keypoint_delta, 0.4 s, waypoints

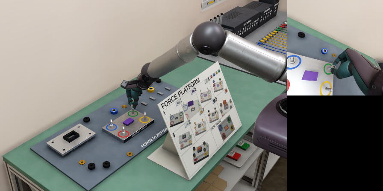R -38 876 1326, 0 100 0, -52 0 85, 2, tips 15 35 124, 16 58 125, 7 45 63, -10 42 56, -22 42 51. Base. Camera 951, 1 53 85, 100 -1 0

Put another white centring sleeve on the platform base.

R500512500497500503502500496t502514495i502487495m500499500r500500501l500500500
